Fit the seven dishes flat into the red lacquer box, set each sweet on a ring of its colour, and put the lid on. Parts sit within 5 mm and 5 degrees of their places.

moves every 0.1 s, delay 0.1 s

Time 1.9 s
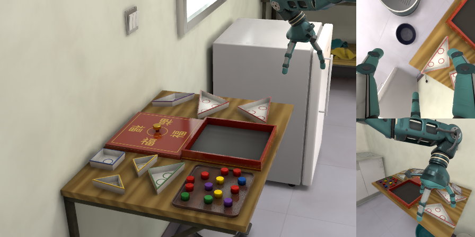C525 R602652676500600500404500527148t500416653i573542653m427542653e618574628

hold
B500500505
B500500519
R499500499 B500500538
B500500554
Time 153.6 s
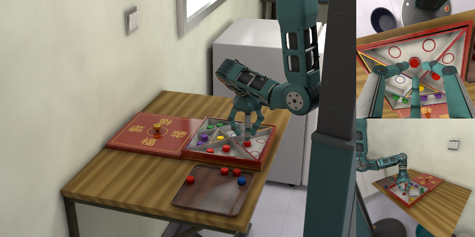C525 R547687614500600499412500453035t500475652i521512652m477514653e578633559

R472497465494468499500
R472500458493462498500
R476501452493458497500
R483501450493457496500
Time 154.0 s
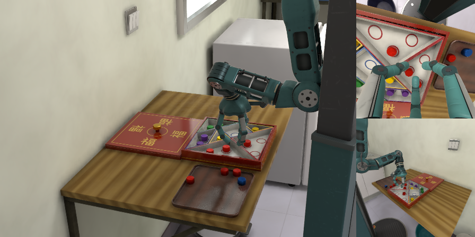C525 R536686599504600493443497418034t500475652i522512652m478513652e584632564

R491500451493458496500
R498500453494459495500
R503504461495465495500
R505509472496474496500
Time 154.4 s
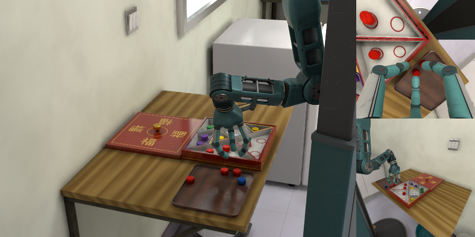C525 R533686579517598492498492400034t500475652i522512652m478513652e588631574

R505514484497484498500
R502517493
R500515498
hold
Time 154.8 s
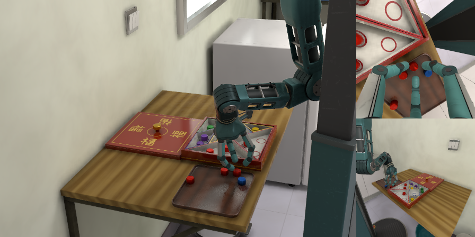C525 R535692573521597493517489402034t500475652i522512652m478513652e589631580

R500502500
R500500500
hold
R500502500
R500506499500499500500
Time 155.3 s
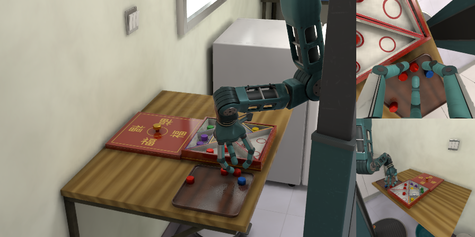C525 R535693573521597492516489402034t500475652i522512652m478513652e589631579

R501508492
R502505481
R503501479
R502500487
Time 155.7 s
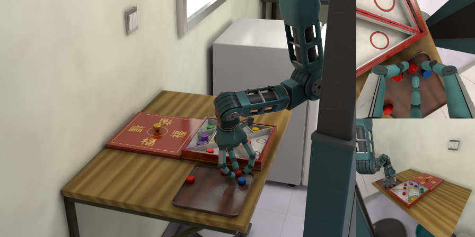C525 R536695568521598493518489402034t500475652i522512652m478513652e587631581

hold
hold
hold
hold
R499503502
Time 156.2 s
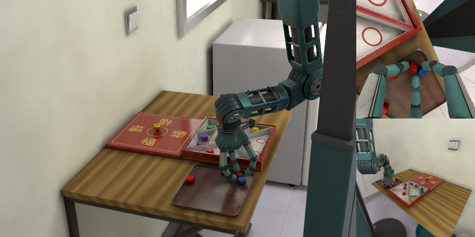C525 R536695566521597493517489402034t500475652i522512652m478513652e586631582

R499506503
R499506503
hold
R500500500
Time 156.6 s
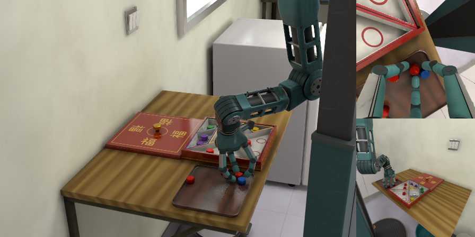C525 R536697567521597492517489402034t500475652i522512652m478513652e586631582

hold
Rt500502500i498499500m502499500
Rt500504500i496498500m504497500
hold
Rt500504500i496498500m504497500
Rt500504500i496498500m504498500
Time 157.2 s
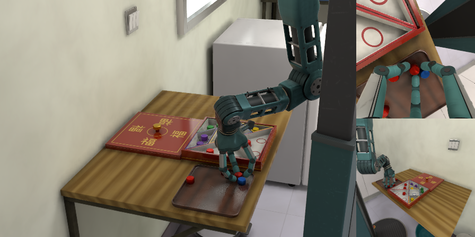C525 R536697567521597492517489402028t500478652i519511652m481511653e586631582

Rt500501500i499500500m501499500
Rt500503498i496498498m505497497
Rt500503498i496497498m506497497
R500499500t500505498i495497498m506496497
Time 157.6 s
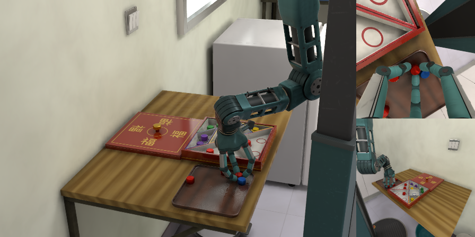C525 R536697567521597492517489402023t500480652i516509652m483510653e586631582

R500492500500500502500
R500483501500501504500
R500474503499502506500
R498471507499504506500t500504499
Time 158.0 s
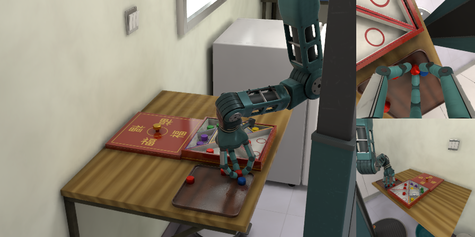C525 R536694567518598492517489402020t500481652i515509652m484509652e587631583

R493480519500510502500
R488491532501516498500m506496498
R489498544500521496500m505497498
R495500552500524495500t500505498i495497498m506496498
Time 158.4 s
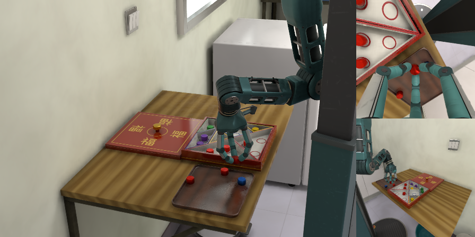C525 R533685575513599490504489401020t500480652i515509652m484509652e590631578

R505501557500525496500t500506498i494496497m507496497
R515500560500525497500t500506497i494496497
R527500560500525498500m507495496
R538500556501525499500
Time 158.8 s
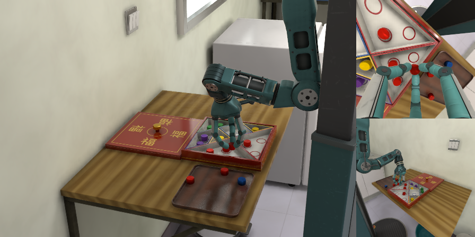C525 R534685597514598483470488405020t500481652i515509652m484509652e582633566

R546501549501525499500i494496497
R552500541501523499500
R549503531501519499500
R535510518501513499500
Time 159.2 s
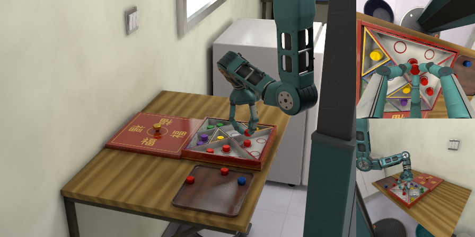C525 R551685617508597478439488422020t500481652i515509652m484509652e573633561

R519516508501507499500
R508519503
R502518500t500505499i496496498m505496498
R500512499t500504499i497497498m504497498
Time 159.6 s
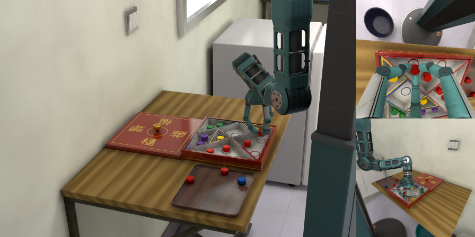C525 R561691622506597478429488430020t500481652i515509652m484509652e570634561

R499506500i497497498m504497498
Ri497497498m504496498
Ri497497498m504496498
hold
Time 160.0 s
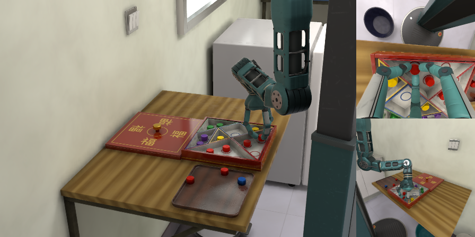C525 R561694622506597478430489430020t500481652i515509651m484509652e570634561

Ri497497499m504496498
R500501500t500503499i498498499m503498499
R500502501t500501500i500499500m501500500
R499503502t500499500i501500500m499500500
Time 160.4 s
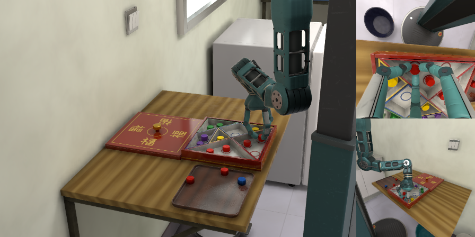C525 R561694622506597479430489430020t500480652i515509652m484509652e570634561

Rt500498500i502501500m498501500
Rt500498500i502501500m497502500
Ri502501500
Rt500499499
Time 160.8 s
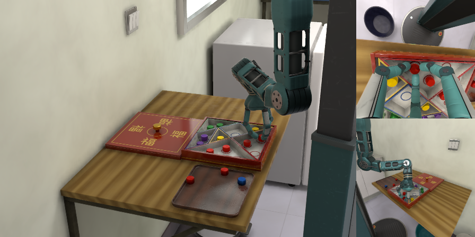C525 R561694622506598479430489430023t500478653i517510652m485509651e570634561

Rm495503501
Rm494503502
Rm493504502
hold
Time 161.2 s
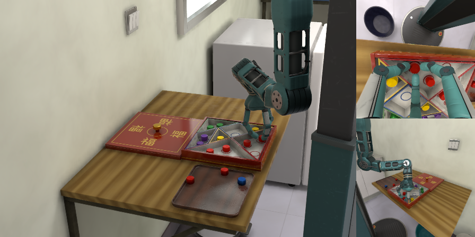C525 R561694622506598479430489430024t500477652i518510652m484509651e570634561

R500497502m492504503
R499489502
R496482500500498499500t500501500m494504502
R491478498500494500500i501501500m500500499
R480482492500486500500t500500501m502499499
